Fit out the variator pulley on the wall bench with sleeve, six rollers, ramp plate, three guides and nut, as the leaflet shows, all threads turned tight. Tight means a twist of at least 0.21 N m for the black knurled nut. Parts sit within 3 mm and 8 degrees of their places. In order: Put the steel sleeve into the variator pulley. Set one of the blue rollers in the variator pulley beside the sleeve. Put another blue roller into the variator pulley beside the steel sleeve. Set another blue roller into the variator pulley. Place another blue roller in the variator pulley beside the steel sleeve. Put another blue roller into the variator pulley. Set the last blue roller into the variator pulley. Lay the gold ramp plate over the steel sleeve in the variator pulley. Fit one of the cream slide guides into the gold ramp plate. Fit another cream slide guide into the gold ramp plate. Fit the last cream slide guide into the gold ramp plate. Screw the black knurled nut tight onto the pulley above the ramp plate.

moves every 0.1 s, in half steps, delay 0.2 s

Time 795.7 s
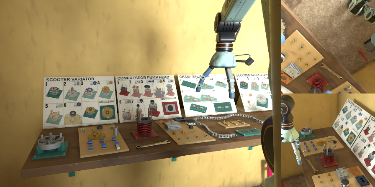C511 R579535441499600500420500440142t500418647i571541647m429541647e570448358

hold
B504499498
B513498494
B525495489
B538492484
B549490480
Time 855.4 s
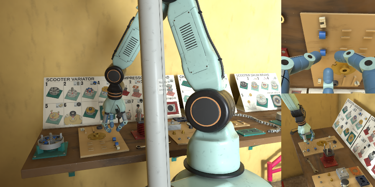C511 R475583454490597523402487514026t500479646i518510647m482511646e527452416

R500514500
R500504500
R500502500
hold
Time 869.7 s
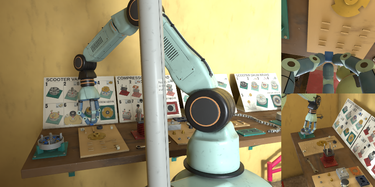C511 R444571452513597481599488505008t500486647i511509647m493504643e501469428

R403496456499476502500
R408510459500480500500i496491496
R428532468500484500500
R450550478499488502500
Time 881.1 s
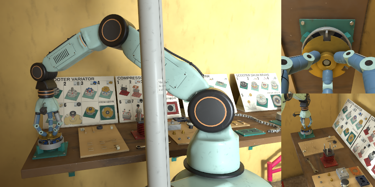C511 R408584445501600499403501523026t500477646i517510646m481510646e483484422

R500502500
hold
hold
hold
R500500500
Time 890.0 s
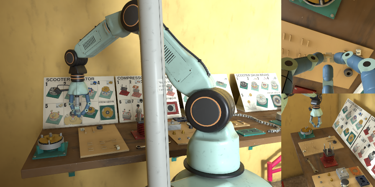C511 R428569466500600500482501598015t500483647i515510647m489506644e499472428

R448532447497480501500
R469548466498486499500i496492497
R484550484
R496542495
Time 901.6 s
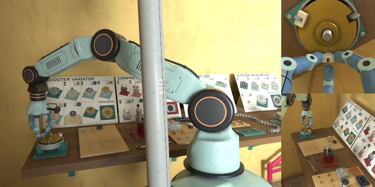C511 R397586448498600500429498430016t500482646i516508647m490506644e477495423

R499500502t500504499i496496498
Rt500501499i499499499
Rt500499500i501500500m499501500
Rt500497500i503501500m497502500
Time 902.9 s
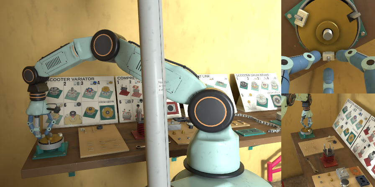C511 R397586448498600500429498430028t500477647i520511647m482511646e477495423

R504448505501500498500m499500501
R509434512502500497500t500501500i499500500
R523440536506500494500t500504499i494497498m503498499
R539458560508502491500t500502500i497499500m502499500
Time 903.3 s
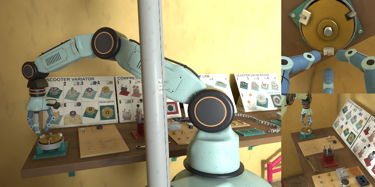C511 R397577449499600500429499429029t500477647i520511647m481511646e479492423

R548478576511502488500t500503499i496498498m504497498
R553494584512502486500t500499500i500501500m499500500
R557508586513502485500t500500501i500500501m499500501
R555514585512502486500
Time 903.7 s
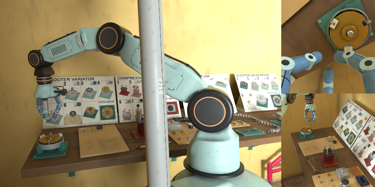C511 R406570462506600507429509430022t500481646i516509646m484509646e482489427

R555522585512502486500
R552530581512502486500
R546546573512502486500
R537558560510500490500
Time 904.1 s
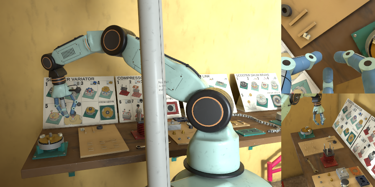C511 R418573481516598515429522433024t500480647i517510647m482510647e484492434

R524558539507500492500
R511544518
R504528505
R500514500
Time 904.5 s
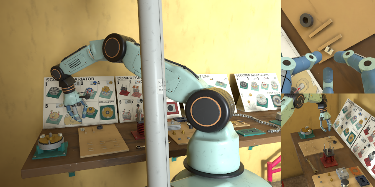C511 R426585492523595521431531435023t500480647i517510647m482510647e483498438

hold
hold
hold
hold
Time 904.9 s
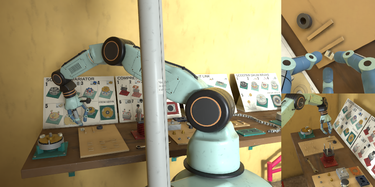C511 R426588493523595521431531435023t500480647i517510647m482510647e483499438

R501512505500498500500
R504524514
R504528514500498500500
R501526510
R501524505502498501500
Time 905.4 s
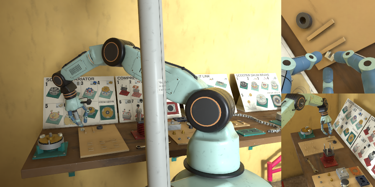C511 R426591495522595521431531434023t500480647i517510647m482510647e482501440

R501522503
R500516500
R500510500
R500504500
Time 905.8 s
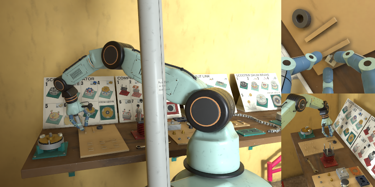C511 R426596495522595522432531433023t500480647i517510647m482510647e482503440

R500502500
Rt500506500i495497500m505497500
hold
Rt500506499i495497499m505497499
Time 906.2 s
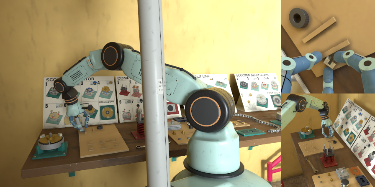C511 R426597495522595522432531434021t500482647i516509647m483509647e482504440

Ri496498498m504498498
Rt500506497i492496496m507496496
Ri492496496m508496496
Rm507497497
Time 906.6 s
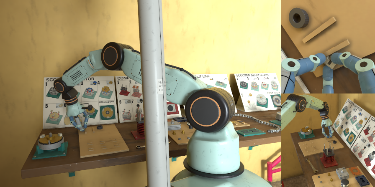C511 R426597495522595522432531434011t500487646i512507646m487507646e482504440

hold
Rt500501500m508499497
R500498500i492498497
R501486498
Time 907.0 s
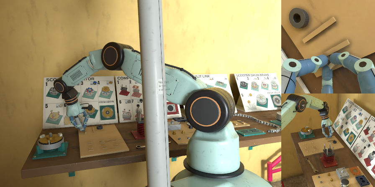C511 R426597495522595522432531434007t500491645i511505646m488505646e482503440

R503474495500504500500
R515468478500514500500
R526468459497526501500
R535482444497536501500i491499496
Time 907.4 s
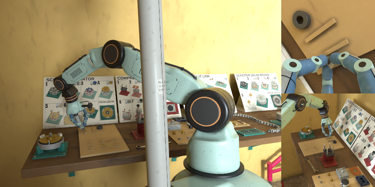C511 R428592493523595521429531437007t500491645i511505646m488505646e483499439

R540498435500542500500t500500499
R534508446500536500500t500499500m508500497
R525512461498526499500i492499496
R515514474498518499500
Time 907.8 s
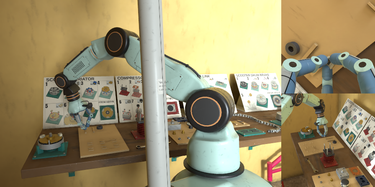C511 R435590481527595514414530458008t500490645i511506646m488505646e487490435

R511514481498512499500
R508518486498508499500
R505520491500506500500
R502516497
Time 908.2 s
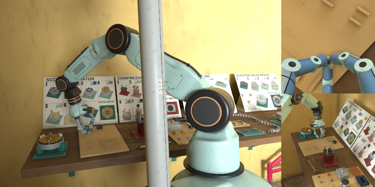C511 R438594476528595511411530467008t500490645i511506646m488506646e487489435

R501510498
Rm509500496
hold
hold
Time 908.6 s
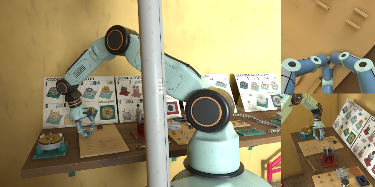C511 R439596476528595510410530468008t500490645i511506646m488506646e486490435

Ri495499498m504500498
Ri499500500m499500500
Rt500498500i502501500m498501500
Rt500495500i504502500m497502500
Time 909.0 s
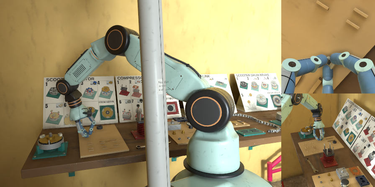C511 R439596476528595510410530468009t500490645i512506646m487506646e486490435

Rt500490501i508505500m493505500
Rt500491501
Rt500493501m496503500
hold
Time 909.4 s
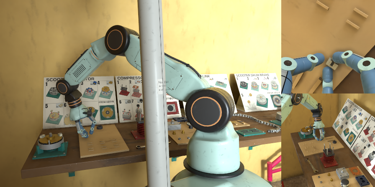C511 R439596476528595510410530468024t500481646i518510646m481510646e486490435

hold
hold
R500488500
R500474500
R500462500
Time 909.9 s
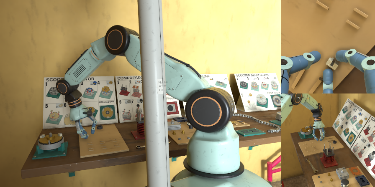C511 R439596476529595510410530468029t500478646i520511647m480511646e487489435

R500458500t500498500i501501500m499501500
R500468500496494502500
R500484500492484507500
R501494498485466514500
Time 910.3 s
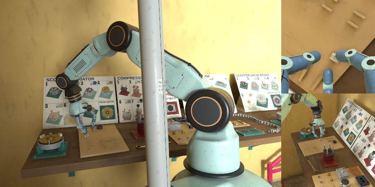C511 R439588476528595510410530468031t500477646i520512647m480511646e489485434

R504498498481452521500
R504498498482448527500
R502498497485450526500
R501500498489462519500
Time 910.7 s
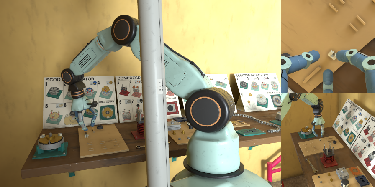C511 R438587475514599505420514441032t500476646i521512647m479512646e496479434

R500504500493476512500
R502508501
R500508500
R500504500500500500500
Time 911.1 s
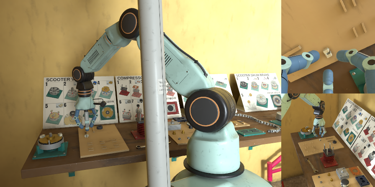C511 R438587475500600500436500423032t500476646i521512647m479512646e499476435

hold
R501500498
hold
R498502499
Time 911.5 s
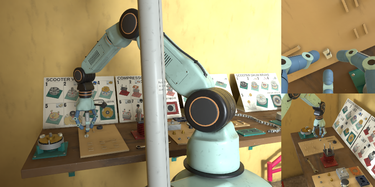C511 R438588475500600500436500423032t500476646i521512647m479512646e499476435

R499510495
R499518490
R498524492
R500526496
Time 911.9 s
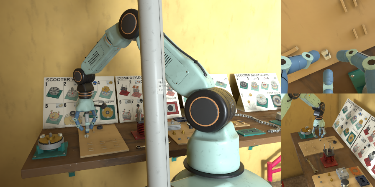C511 R438590473500600500436500423032t500476646i521512647m479512646e498477435

R501526498
R500524500
R500518500
R500510500
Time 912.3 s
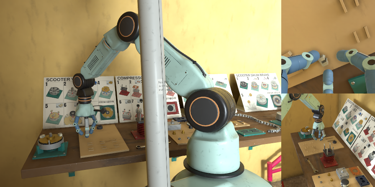C511 R438596473500600500436500423032t500476646i521512647m479512646e497479436

hold
hold
Rt500504501i496497500m503498501
hold
Rt500505500i495498500m504498500
